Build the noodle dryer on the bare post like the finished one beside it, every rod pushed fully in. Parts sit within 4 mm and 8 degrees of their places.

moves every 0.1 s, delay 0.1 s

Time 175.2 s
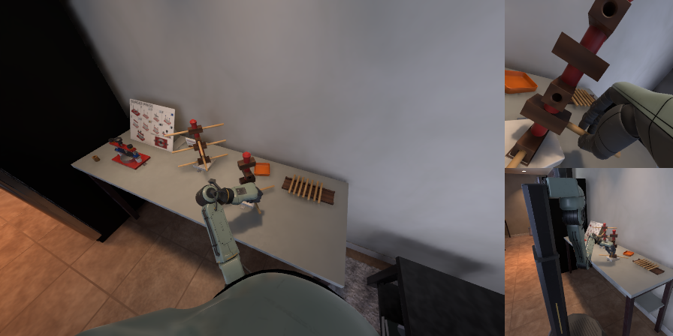C546 R501673368533592519588462528006t519539649i530564650m508565650r486551568e489664272 E523546

hold
hold
Rt501510497i499495498m499495498
R499500502t501500500i500501500m500499500
Rt500499500m500501500
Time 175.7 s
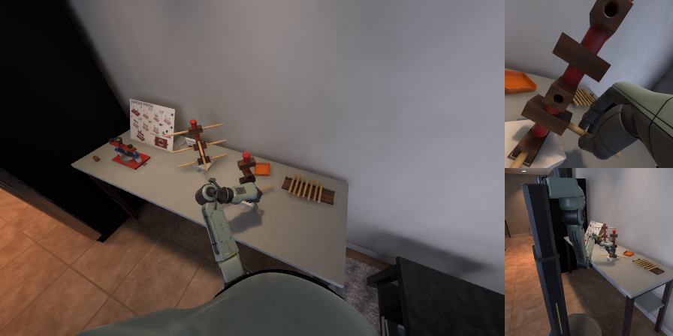C546 R500674369533592520589463527008t518538649i530564650m508565650r486551568e489664273 E523546

Ri500501500
Rt501500500i500501500m500501500
Rt501499500i500501500m500501500
Rt501495500i500505500m500505500r500500501
Rt501492500i500511500m500513499r500498505
Rt500494499i500511499m500511499r500499506
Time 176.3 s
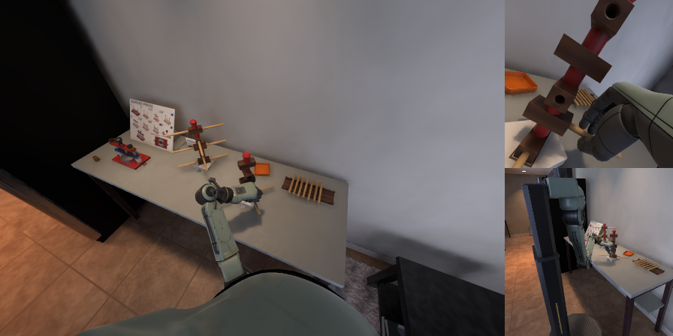C546 R500674369533592520589463527019t519533649i530570650m508572650r486551569e489664273 E523546

Rt500499500m500506500r500499506
R500498499t500502500i500503500r500499506
R500492496t500503500r500499506
R500485493499498501500t500503500r500499504
R506484495495494503500
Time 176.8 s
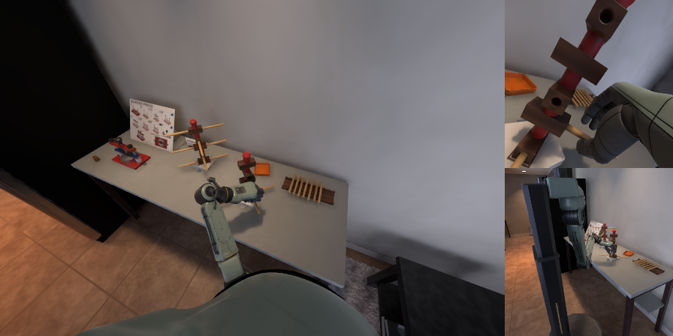C546 R500671368532593520589463528026t519532649i530578650m508578650r487549578e489664272 E523546

R513487499491491504500t500502500
R519491504489488505500
R522493507488484505500t500502500i500498500m500498500
R523494510487480504500t500501500i500499500m500499500
R523495513487478503500t501505499i500496499m500497499r500500499
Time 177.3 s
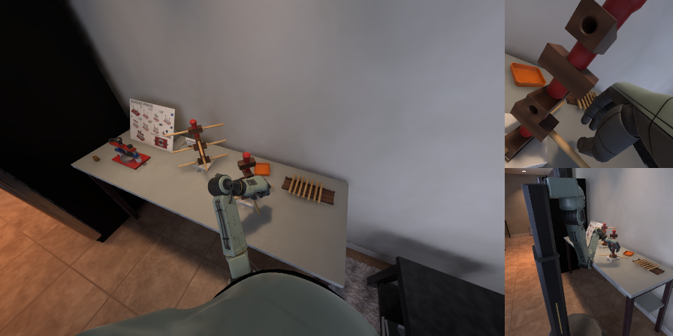C546 R508666369521598508582479554023t519535649i530577650m508577650r487548579e493663275 E523546

R522499516487477502500t500501500i500498500m500498500r500500501
R520501519487477501500t500502499m500498499
R519503520487476500500t500508498i500496499m500496498r500500498
R519505521488475500500t500499500i500499500m500499500r500499500
R521506522488475500500t500504499i500497499m500498499r500500499
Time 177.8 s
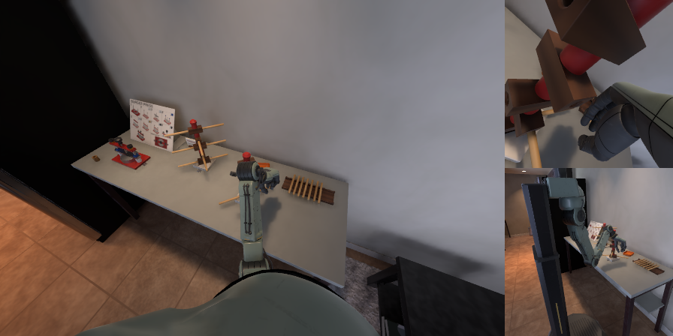C546 R519666378518598490550500587013t520541647i530573649m508573648r487548579e500660284 E523546

R521506522489475500500t500496501i500502500m500502501r500500501
R521507521490474501500t500498501i500502500
R522507521491474501500r500500501
R523507521492474501500
R523508519492474502500
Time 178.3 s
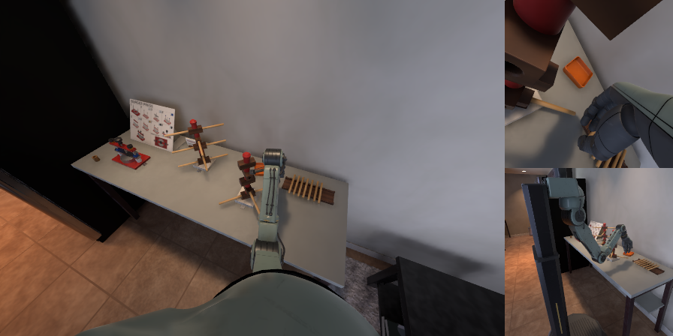C546 R532669389525595480503520598017t520538648i531574650m508574649r487548579e510653297 E523546

R524508518493473503500
R523508517495473504500
R522509515496474504500
R522509513497474505500
R520509511498474506500
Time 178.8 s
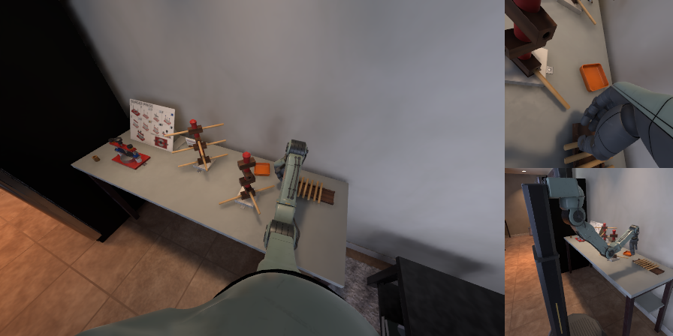C546 R544674399529594483454530583018t520538648i531574650m508575649r487548580e522643308 E523546

R519510510500474506500
R518510508501474507500
R516509506502475508500
R513509505504479508500
R510511503504484507500
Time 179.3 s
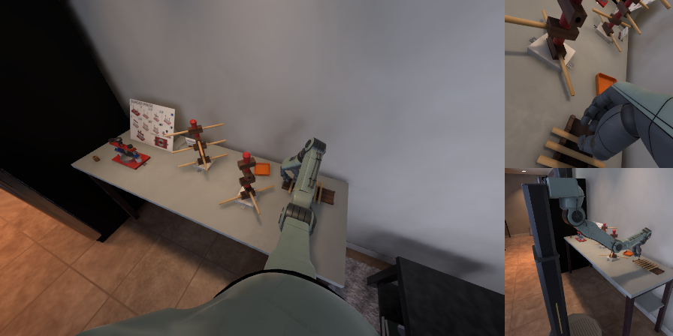C546 R554680404521598496417520551018t520538648i531574650m508575649r487548580e535630317 E523546

R506513502503490504500
R503513501502495502500
R500508500
hold
hold
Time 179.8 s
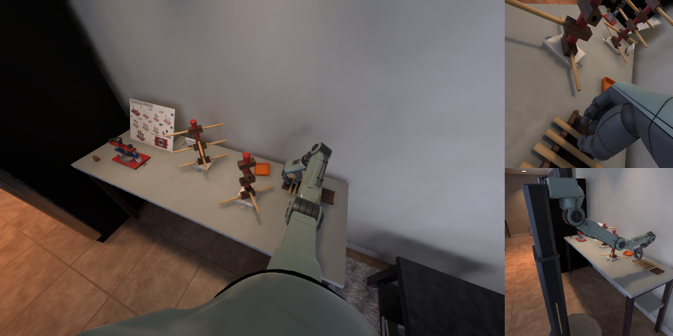C546 R556685405515599502409513540018t520538648i531574650m508575649r487548580e540625319 E523546

hold
R499510501499500499500
R498518502499499499500
R498518502
R499513501t500501500m500499500
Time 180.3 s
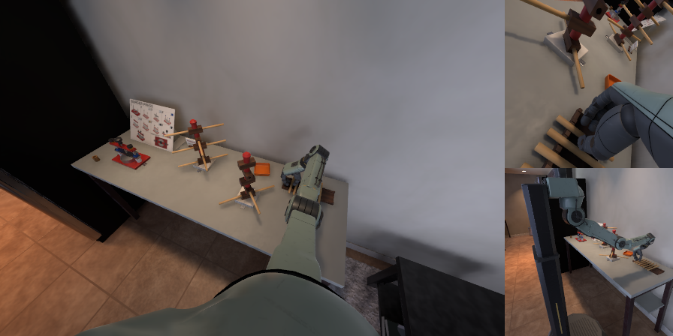C546 R555690405516599501409515539018t520538648i531574650m508575649r487548580e539624320 E523546

R500507500t500505500i500496500m500496500
Rt500500501
Rt500499500i500496500m500496500
Ri500496500m500496500
Ri500496500m500496500
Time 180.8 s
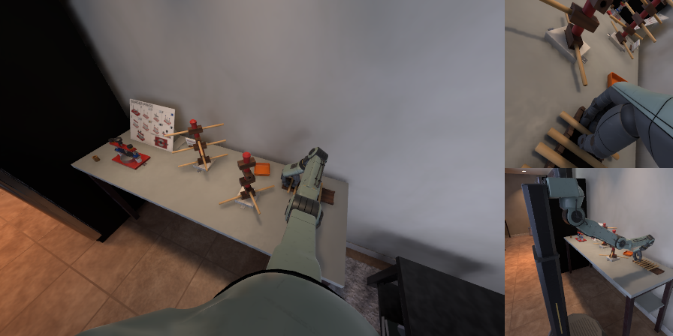C546 R555693405516599501409515539012t519539649i531570650m508570649r487548580e539623320 E523546

Ri500496500m500495500
Ri500496500m500495500
Ri500495500m500498500
Rt500503500i500499500
Rt501508499i499499499m499498499r500500498
